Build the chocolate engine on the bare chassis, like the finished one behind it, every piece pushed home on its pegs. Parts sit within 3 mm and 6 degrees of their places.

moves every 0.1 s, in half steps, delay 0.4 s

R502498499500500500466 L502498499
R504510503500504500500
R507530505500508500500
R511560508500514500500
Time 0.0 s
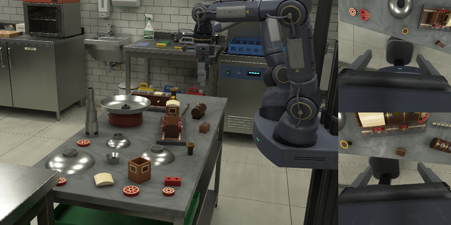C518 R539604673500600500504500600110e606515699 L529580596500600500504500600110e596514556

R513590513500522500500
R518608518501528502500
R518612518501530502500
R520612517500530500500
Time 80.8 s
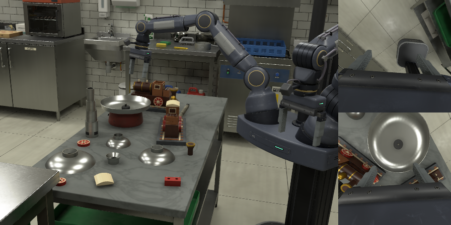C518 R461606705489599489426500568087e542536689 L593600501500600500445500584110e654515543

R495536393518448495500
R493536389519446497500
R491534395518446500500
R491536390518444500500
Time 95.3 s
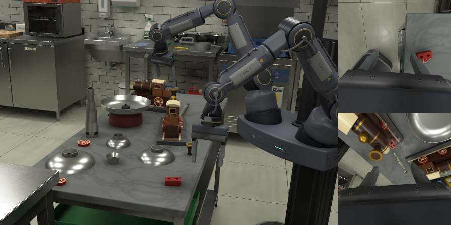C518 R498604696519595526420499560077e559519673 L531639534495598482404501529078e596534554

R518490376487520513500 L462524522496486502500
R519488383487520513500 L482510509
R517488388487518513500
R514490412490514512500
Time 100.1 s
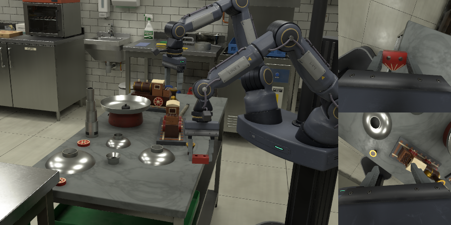C518 R505600635500600500445500583077e569514671 L528636535500597474400500501053e592535563

B490489497
B486484495
B482481493
B478476492
B474472490
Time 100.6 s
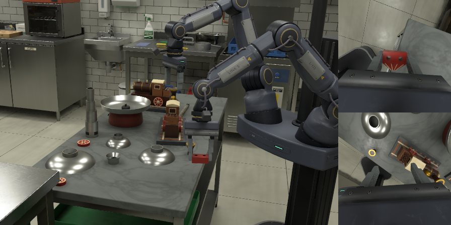C518 R506600637500600500445500584077e570514673 L528636537499597474400500501053e592535565

B471469489
B466465488
B464462487
L503498501 B461459485
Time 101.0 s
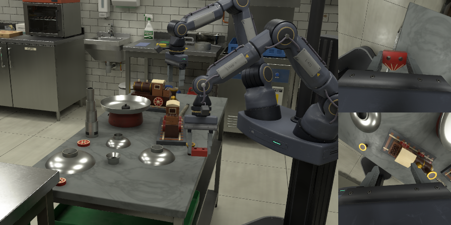C518 R508600653500600500447500585077e573514686 L528636552499597474400500503053e593535577

B459457485
B456454484
B455452483
B452450482
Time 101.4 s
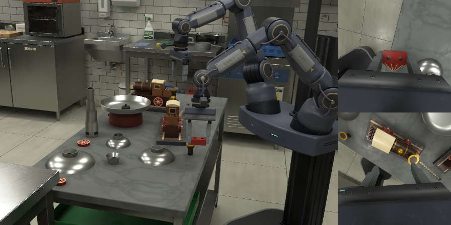C518 R513600679500600500450500587077e579514708 L530635578498597474400500507053e595535599

B451448482
B451448482
B450447482
B450448482
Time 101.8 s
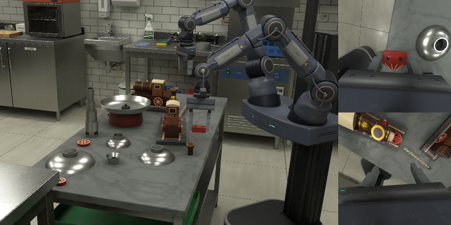C518 R521600712500600500455500589077e588514737 L532636610497597474401500512053e599535627

B448446481
B449447481
B450447481
B451448482
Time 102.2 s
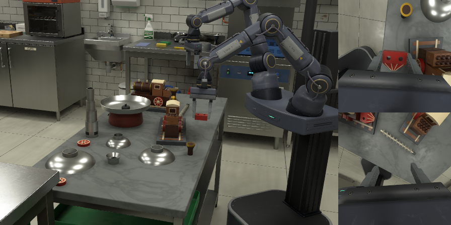C518 R532600749500600500460500592077e600514770 L537636647495597475402500518053e605535660

B453451483
R502498495 B454452483
B457455484
B458456485
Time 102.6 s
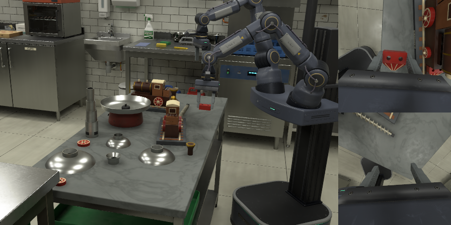C518 R545600787500600500465500594077e614514804 L545635685494597475403500523053e613535693

B461459486
B464462486
B468466488
B471469489
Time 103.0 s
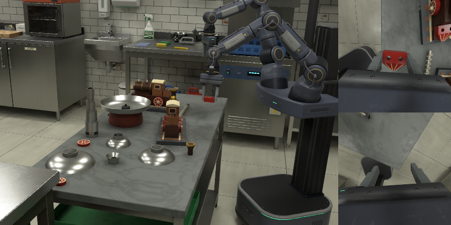C518 R559600818500600500470500595077e628514833 L553636716493597475404500528053e622535722

B475473491
B479477492
B483482494
B487486495
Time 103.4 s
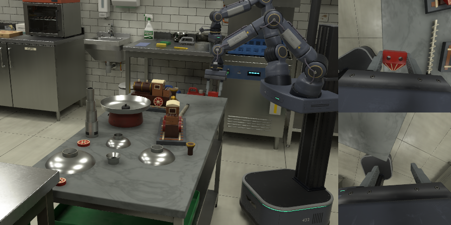C518 R570600843500600500473500596077e641514855 L561636741492597475405500532053e630535745

B490490496
B495495498
B497496502
B496490513
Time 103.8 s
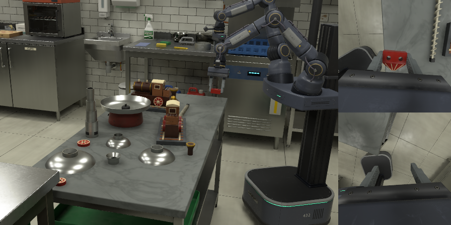C518 R577600857500600500476500597077e649514869 L566636755491597476406500534053e635535759

B491478528
B486466543
B482456555
B480449564
